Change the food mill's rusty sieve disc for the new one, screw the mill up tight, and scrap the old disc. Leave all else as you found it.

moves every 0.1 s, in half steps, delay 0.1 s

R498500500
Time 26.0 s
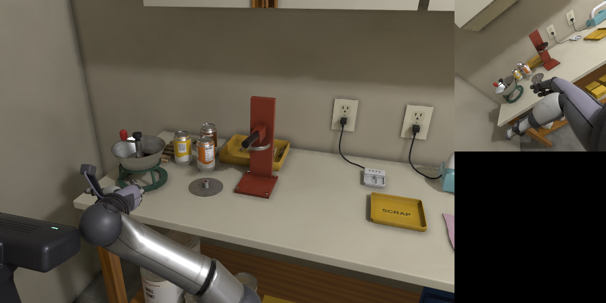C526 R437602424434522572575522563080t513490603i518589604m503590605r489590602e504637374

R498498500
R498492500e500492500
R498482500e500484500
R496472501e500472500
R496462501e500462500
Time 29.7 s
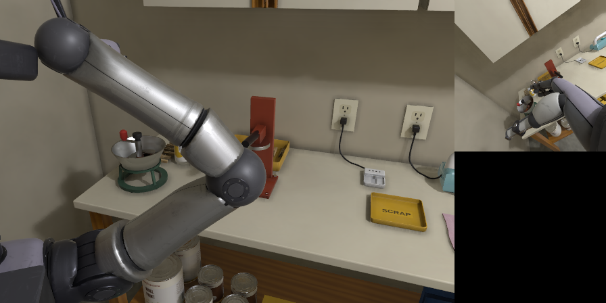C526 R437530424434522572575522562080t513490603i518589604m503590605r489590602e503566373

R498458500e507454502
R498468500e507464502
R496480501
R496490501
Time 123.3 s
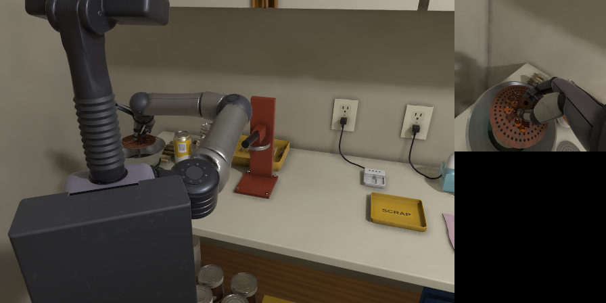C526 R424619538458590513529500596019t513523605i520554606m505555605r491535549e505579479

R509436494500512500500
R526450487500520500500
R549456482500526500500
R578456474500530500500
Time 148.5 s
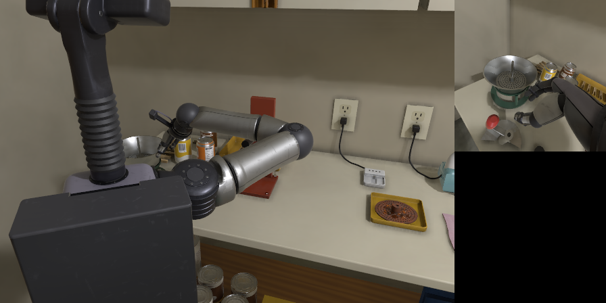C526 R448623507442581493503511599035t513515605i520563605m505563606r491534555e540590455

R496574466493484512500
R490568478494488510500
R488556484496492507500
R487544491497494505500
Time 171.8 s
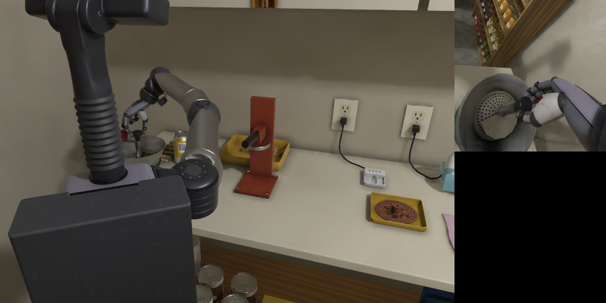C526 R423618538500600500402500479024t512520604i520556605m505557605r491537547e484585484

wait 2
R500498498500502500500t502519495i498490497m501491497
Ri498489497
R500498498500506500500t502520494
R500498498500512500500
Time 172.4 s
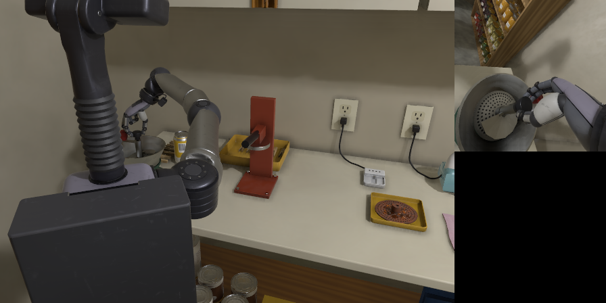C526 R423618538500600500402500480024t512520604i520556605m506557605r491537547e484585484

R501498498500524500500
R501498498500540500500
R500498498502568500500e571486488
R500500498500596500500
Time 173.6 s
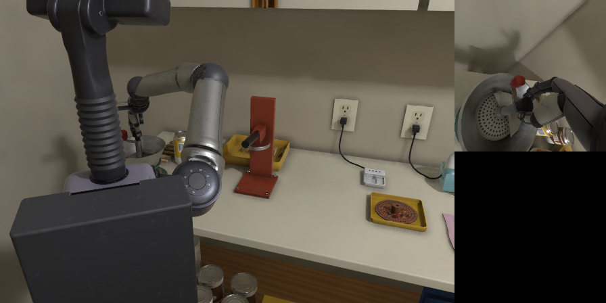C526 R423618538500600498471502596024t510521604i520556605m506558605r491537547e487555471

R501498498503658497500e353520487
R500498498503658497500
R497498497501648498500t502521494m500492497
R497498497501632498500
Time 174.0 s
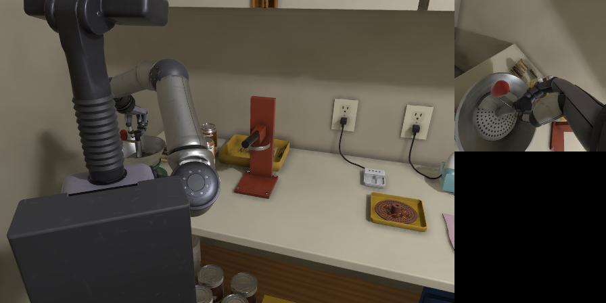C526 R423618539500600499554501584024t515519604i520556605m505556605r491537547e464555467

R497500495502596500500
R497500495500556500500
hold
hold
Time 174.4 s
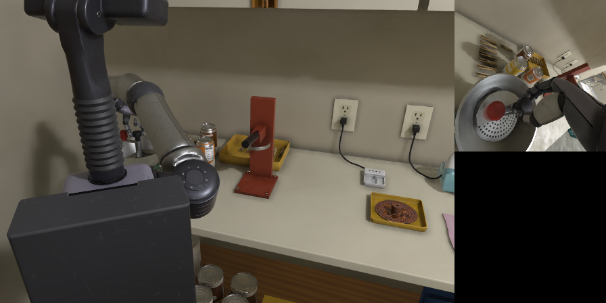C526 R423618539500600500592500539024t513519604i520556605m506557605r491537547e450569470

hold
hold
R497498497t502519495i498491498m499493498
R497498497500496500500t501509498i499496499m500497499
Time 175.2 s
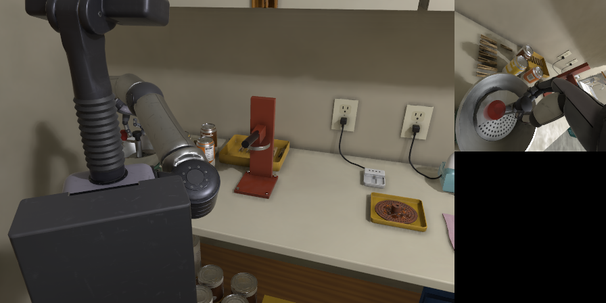C526 R423618538500600500590500544028t514518604i520559605m506559605r491537547e450568470

R500496498500374500500
R500496494500354500500e626420485
R498496492500342502500i500502500r500499504
R498498492499340502500t499501500m499501500
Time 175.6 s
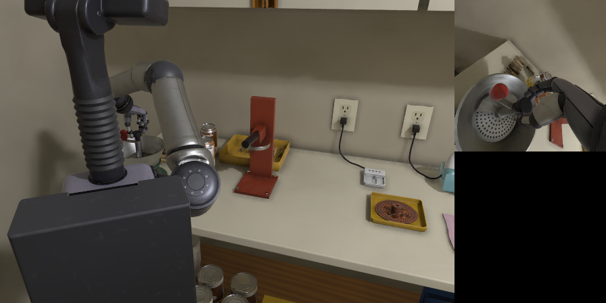C526 R423618539501600500543500590034t514515604i520561605m506562605r491537547e463554467

R497498495500344502500r500499504e653520526
R497498497500350502500r500499504e646562542
R500498498502356501500r500499504
R504496501502360501500r500499503
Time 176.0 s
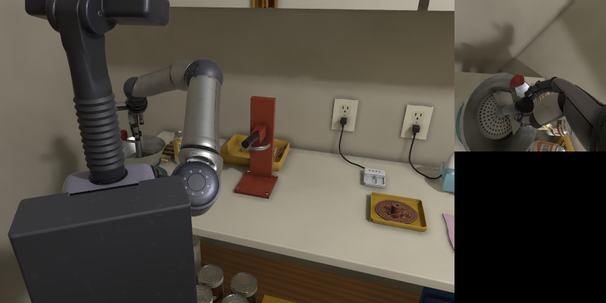C526 R422619538501600499460502592034t513515604i520563605m505563605r491535553e486555470

R505496505502362501500
R505498505500360502500
R503500503499358502500r500500501
R502500501499362504500
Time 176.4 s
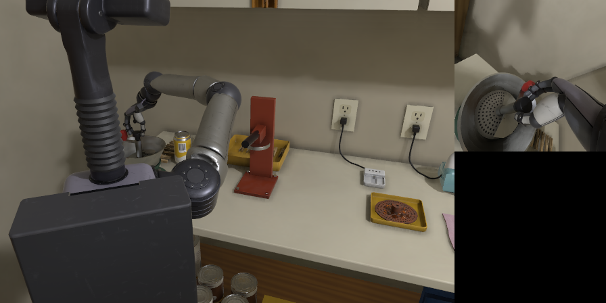C526 R423618538502600500408502539034t513516604i520563605m505563605r491534555e497571478

R500500498499374504500
R499500494499412504500
R496500493501450504500
hold
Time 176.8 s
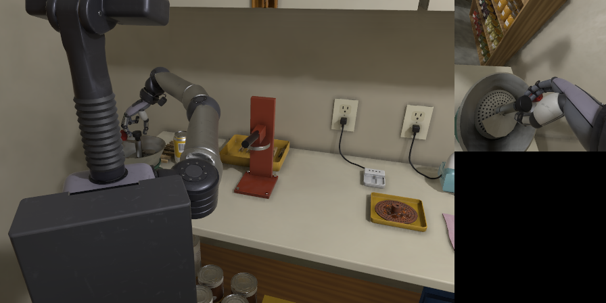C526 R423618539500600500402500478034t513516604i520563605m505563605r491534555e484581484

hold
R500498498
hold
hold
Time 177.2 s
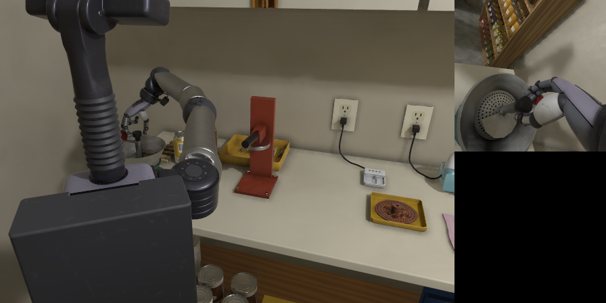C526 R423618538500600500404500473034t513516604i520563605m505563605r491534555e481582484

Rt500504500i500496500m500495500
R499498496500502500500t500505500i500495500
R499498496500506500500t500505500m500494500
R499498496500512500500t500504500i499495500m500499500
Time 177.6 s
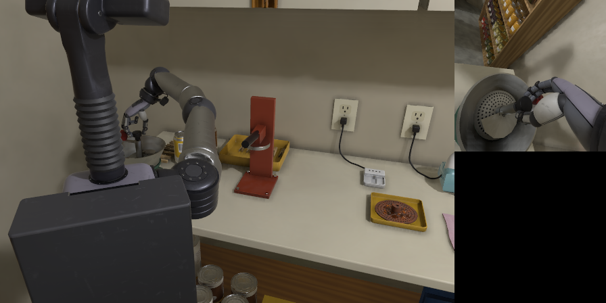C526 R423618538500600500404500473028t513519605i520559605m505559606r491534555e481582484

R500498498500524500500t500504499i499498500m500497499e535498500
R500498498500540500500t501512497i499495499m500494497r500500498
R500498498500572500500t502517495i499493498m500491497
R500498498502602500500t502513497i499494499m500493498r500500498
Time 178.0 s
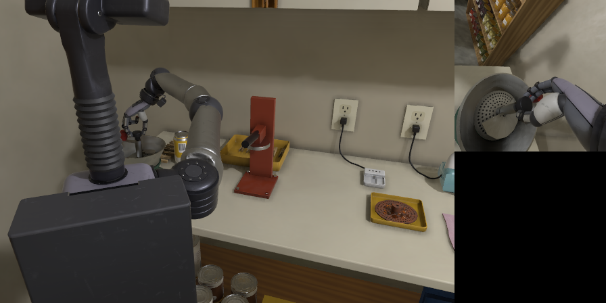C526 R423618538500600500401500488025t512520604i520558605m505558605r491534554e486582484

R500498498500622500500i499494498r500500498e576436465
R499498496500630502500t501515496i499492498m499492497r500500498
R497498497500634502500t502517495m499491496r500500498
R497498497501634504500t502518495i498491498r500500498
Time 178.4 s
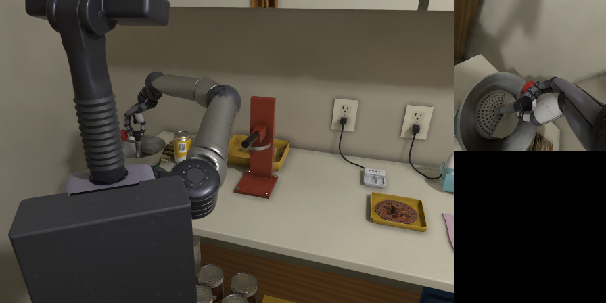C526 R423618538502600500413502550024t513521604i520558605m505558605r491534552e497573479

R497498497502638501500m500491497r500500498
R500498498502644501500r500501498
R500498500502652500500r500501498
R502496500504656499500
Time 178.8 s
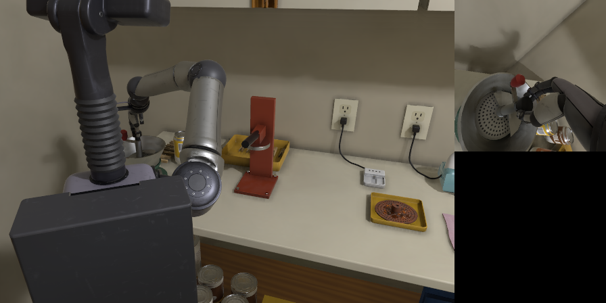C526 R423619538500600498471502596024t511521604i520558605m505558605r491535549e488555471

R502496500504658499500r500501498
R500496500503658497500e357542496
R500496498503652497500
R500498498501640498500e394604528
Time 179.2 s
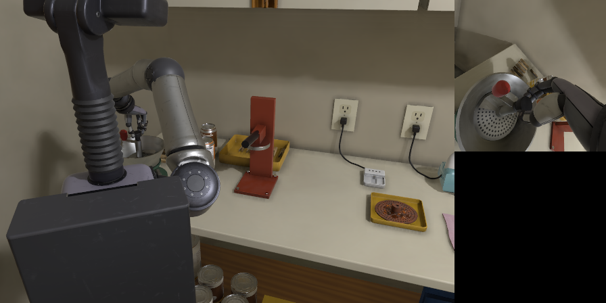C526 R423618539500600499554501584024t513520604i520557605m505557605r491536547e464553466

R499498496502618500500
R499498494500578500500t502520494i499493498m500493498
hold
R499498496500516500500
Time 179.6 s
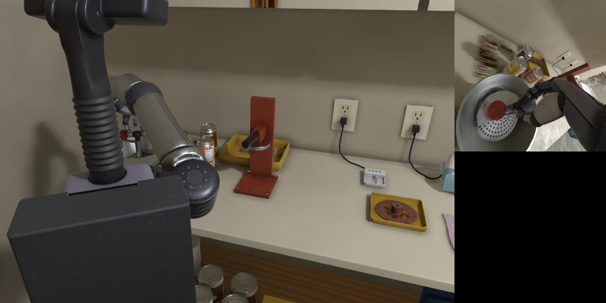C526 R423618539500600500592500539024t512520604i520557605m505557605r491536547e450568470

hold
hold
hold
R499498496500498500500t502512497i499494499m500494498
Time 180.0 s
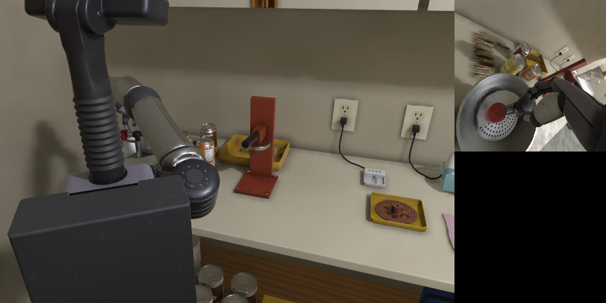C526 R423618539500600500593500536024t512521604i520558605m505558606r491536547e448571470

R499498496500494500500t500503500i500499500m500499500
R499498496500486500500t500499500i500501500m500501500
R499498496500474500500t500498500i500502500m500502500
R500498498500442500500t500497500i500503500m500503500
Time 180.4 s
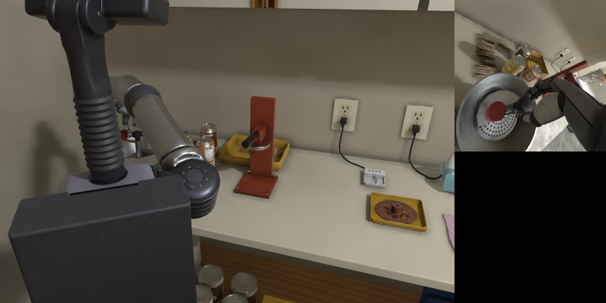C526 R423618538500600500592500540027t512519604i520559606m505559606r491536547e449569470

R501498498500406500500t500497500i500503500m500503500e573410478
R501496498500374500500m500503500
R500496494499352502500r500500501
R498496492499342502500e641442496
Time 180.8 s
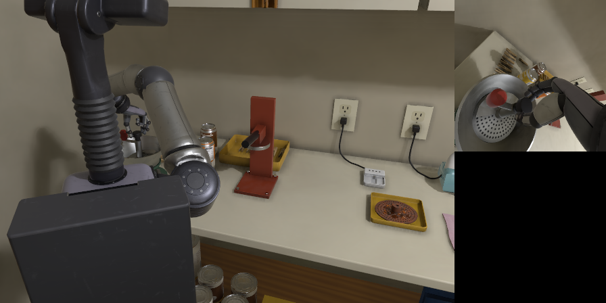C526 R423619539501600500561500579034t513515605i520562606m505563606r491536547e458558467

R498498492500338502500e654480513
R496498493500342502500r500499501e656518529
R497498495502348501500r500499504e651560545
R500496498502356501500r500499504
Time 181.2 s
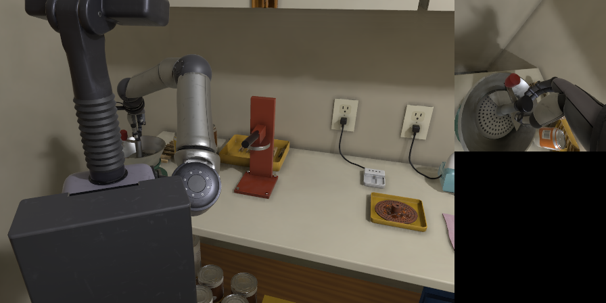C526 R423619538501600498479502598035t512516604i520563606m505563606r491535549e480552468

R503496503503362503500r500499504
R505496505501362504500r500499503
R505498505500360502500
R505498503500358502500r500500502
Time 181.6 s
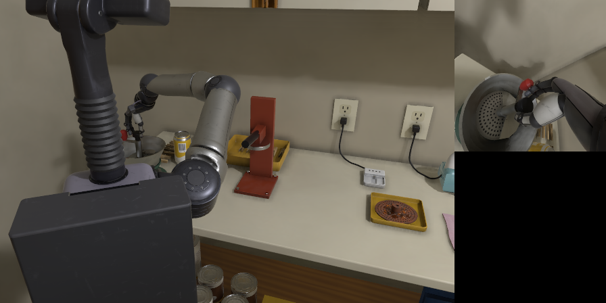C526 R423618538502600500423501563035t512516604i520563606m505564606r491534553e497566476

R500500502501362504500
R498500500499374504500
R497500497499410504500
hold
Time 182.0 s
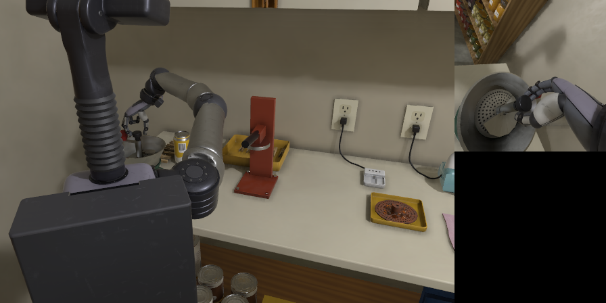C526 R423618539501600500401501487035t512516604i520563606m505564606r491534555e488580483

hold
hold
hold
hold
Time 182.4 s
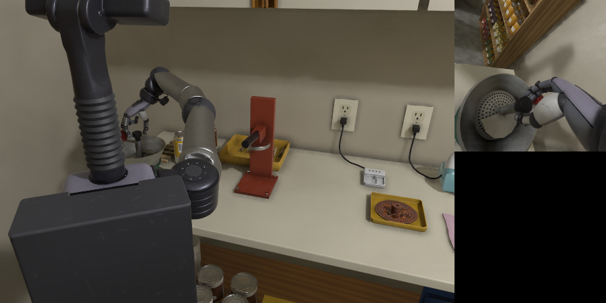C526 R423618538500600500404500472035t512516604i520563606m505564606r491534555e481582484

Rt500504500i500495500m500495499
R499498496500502500500t500505500i500494500m500494499
R499498496500506500500t500505500i500494500m500494500
R499498496500512500500t500501500i500499500m500495500
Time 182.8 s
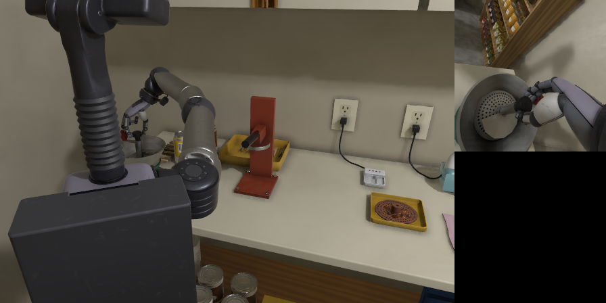C526 R423618538500600500404500473029t513518604i520559606m505560605r491534555e481582484

R500498498500524500500t501504499i499496499m500499499e538498497
R500498498502542500500t501512497i499493498m500496498r500500498
R500498498502572500500t502519495i499490497m500493497
R500498498502602500500m500492497r500500498
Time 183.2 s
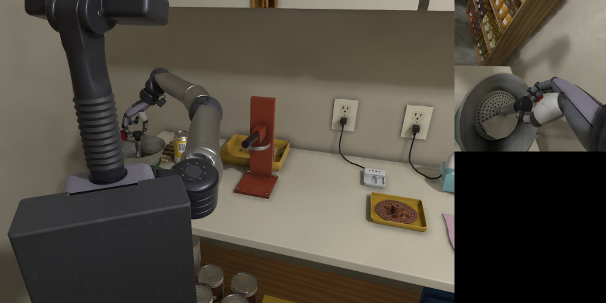C526 R423619538500600500401500488025t512520604i520558606m505558605r491534554e485582484

R500498498500622502500i498490497r500500498
R499498496500630502500t503518495i498489497m500492497r500500498e545416458
R499498496501634504500r500500498
R497498497501634504500r500500498e453382444
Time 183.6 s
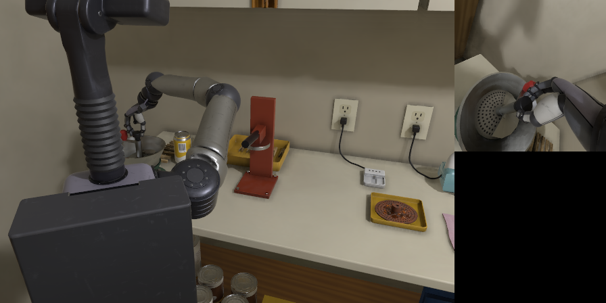C526 R423619538502600500413502550025t512520604i520558605m505558605r491534552e497572479

R497498497501638504500
R499498496502644501500r500501498
R500496498502652500500
R502496500503656497500e345468458
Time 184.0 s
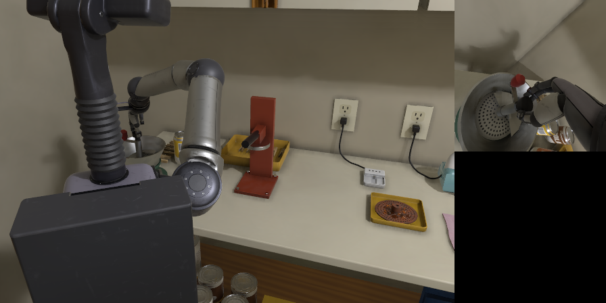C526 R423619538500600498471502596024t511521604i520558605m505558605r491535549e487554470

R502496500503658497500t505518495r500501498
R500496498503658497500e362548499
R498496499503652497500
R498496499502640500500
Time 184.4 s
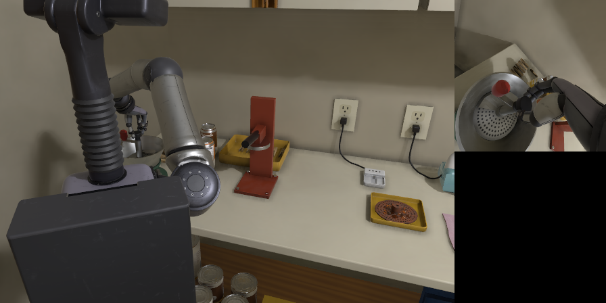C526 R423619539500600499554501584025t513520604i520557605m505557604r491536547e463552465

R497498497502618500500
R497498497502578500500
hold
Rt504521494i499491498
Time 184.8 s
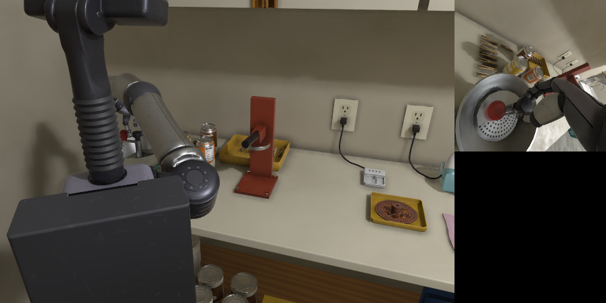C526 R423619539500600500592500539025t511519604i520556605m505557604r491536547e449567469

hold
hold
Rt505519495
Rt503511498i499495499m500496499
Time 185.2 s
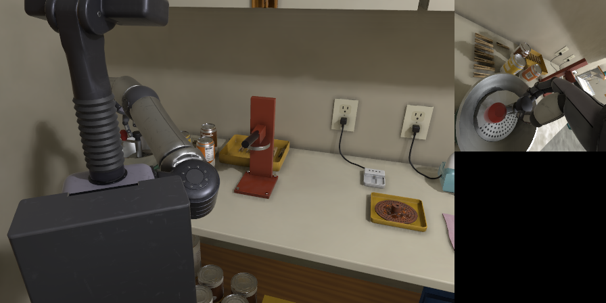C526 R423619539500600500593500536024t512520604i521557606m505557605r491536547e447570469

R499498496498498500500t501503500i500499500m500499500
R497498497500494500500t500499500i500501500m500501500
R497498497500486500500t500498500i500502500m500502500e514480499
R500498498500468500500t500497500i500503500m500503500
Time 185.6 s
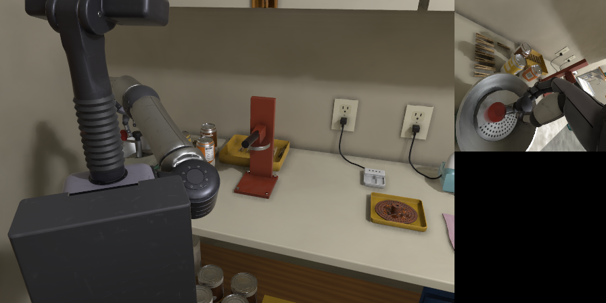C526 R423619538500600500593500537028t512518605i521559606m505559605r491536547e447570469

R500498498500434500500t500497500i500503500m500503500
R501498498500398500500
R500498494500368500500i500502500r500499503e600402473
R500496492500350500500r500499504
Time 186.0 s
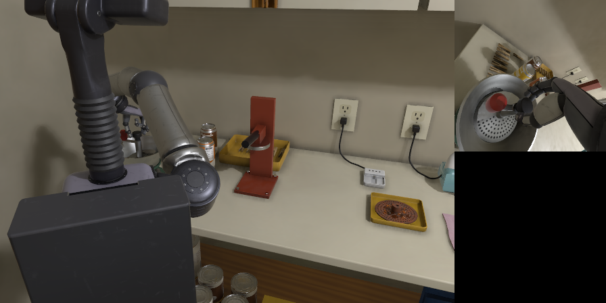C526 R423619539500600500573500569034t512515605i521562606m505562605r491536547e454560467

R498498492498342500500t501500500i499501499r500499504
R496498493498340500500t501501500r500499504e655484517
R497498495500344502500r500499504e658524537
R497496497501350504500e655568552
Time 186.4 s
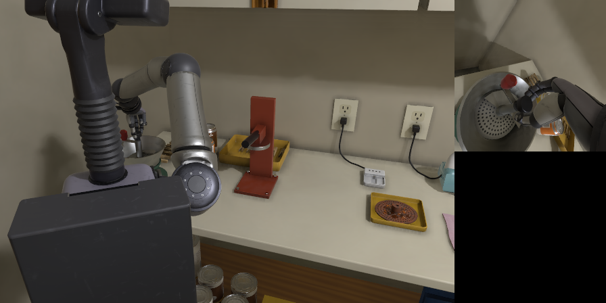C526 R423619538501600499507501600035t512515605i520563605m505562605r491534552e473550466

R500496500503356503500
R505496503503362503500i500499500
R507498504502362501500
R505498505500360502500
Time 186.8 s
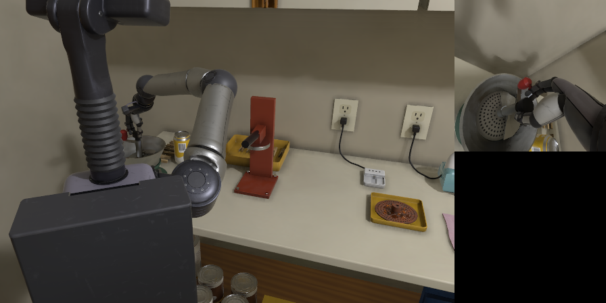C526 R422619538501600499433501574034t513516605i520563605m505563605r491534555e495562474

R503500503500358502500r500500501
R500500500501364504500
R500500498499380504500
R499500494499418504500
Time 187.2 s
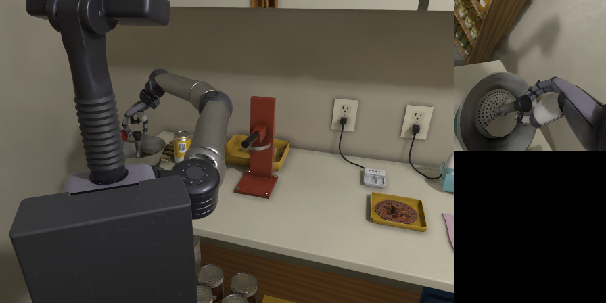C526 R423618539502600500400502499034t513516605i520562605m505562605r491534556e492578482

hold
hold
hold
hold
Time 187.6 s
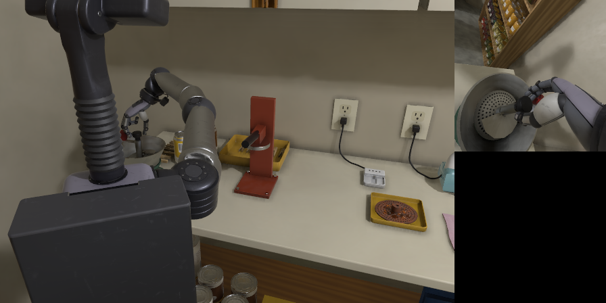C526 R423619538500600500404500473034t513516605i520562605m505562605r491534556e481582484

hold
R498498499t500505500i500496500m500495500
R498498499502502500500
R497498497502506500500t500505500i500496500m500495500
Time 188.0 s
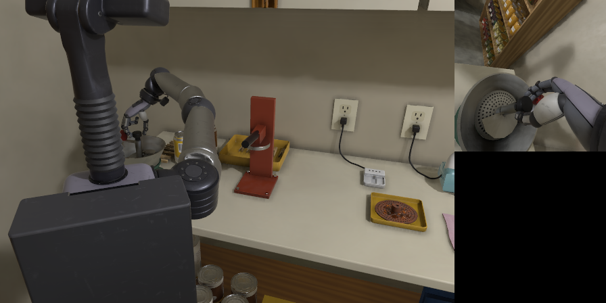C526 R423619538500600500404500472029t513518605i520560605m505560605r491534556e481582484

R499498496500512500500t500499500i500496500m500501500
R499498496500524500500t500505499i500499500m500498499e539496499
R500498498500542500500t501513497i499496499m500494498r500500498
R500496498500572500500t502520494i499493498m500490497
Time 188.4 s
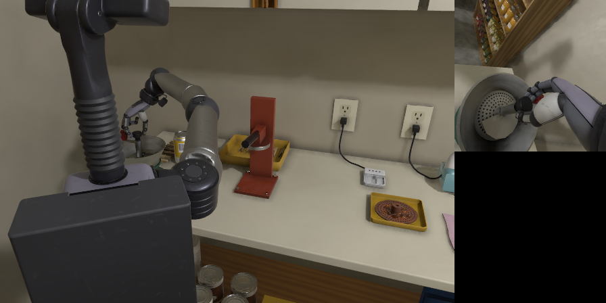C526 R423619538500600500402500478028t512518605i520558605m505560605r491534556e483582484

R500496498502602500500t502520494i499492498r500500497
R498496499502622500500t502520494i499491498m499489496
R497496497500630502500r500500498e543414456
R497498497501634504500r500500498
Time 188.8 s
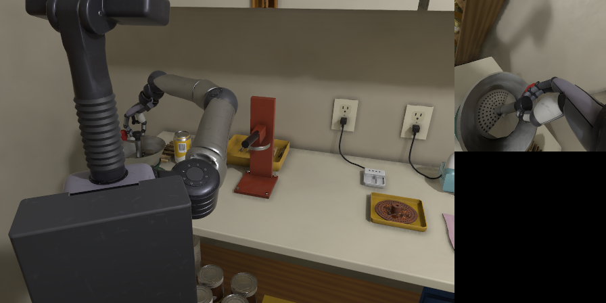C526 R423619538502600500403502525025t513521604i520558605m506559605r491534553e495575481

R497498497501634504500r500500498e451380442
R497498497501638504500
R500498498500644502500m500490497r500501498
R502496500502652500500
